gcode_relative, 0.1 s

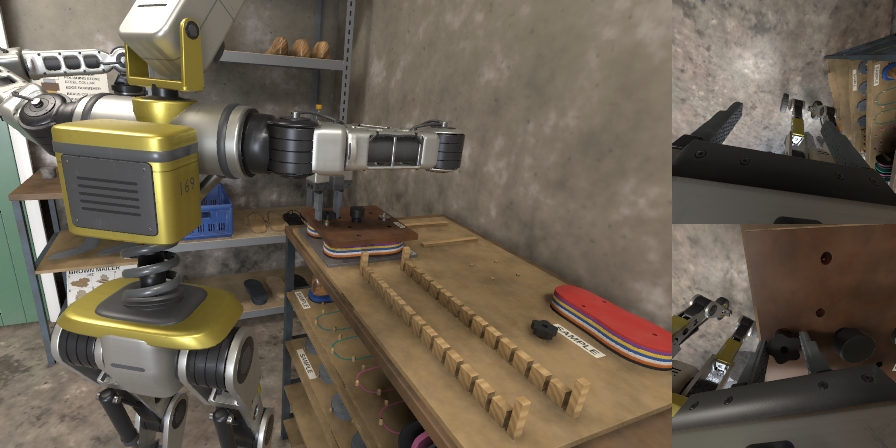R 357 -241 102, 0 0 -100, 66 -76 0, 43. L 331 269 235, 0 0 -100, 0 -100 0, 110. Base. Camera -613 -384 439, 93 11 -35, 15 -99 7

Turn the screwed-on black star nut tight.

T1 G91 G1 X0.0 Y0.0 Z0.0 A0.0 B0.0 C-0.9 S33.0
